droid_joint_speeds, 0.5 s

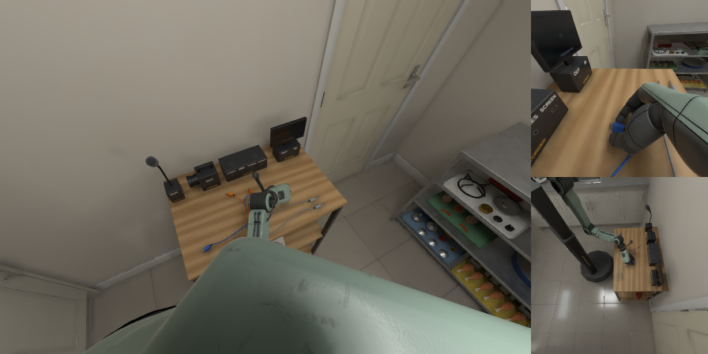R joints 75 6 97 -20 -63 86, 194 -586 883, 43 -41 -80, -80 -59 -12, 11, tips 19 34 148, 21 77 150, 8 53 85, -13 49 78. Torso joints 722. Base. Head -71 53. Camera 54 -71 1694, 20 -57 -80, -95 -32 0

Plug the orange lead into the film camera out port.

[0.07, -0.06, 0.22, 0.07, -0.13, -0.13, 0.90, 0.000, 0.000, 0.000, 0.000, 0.000, 0.000, -0.001, -0.001, 0.011, 0.000, -0.001, 0.002, 0.000, 0.000, 0.000, 0.000, 0.00, 0.00]
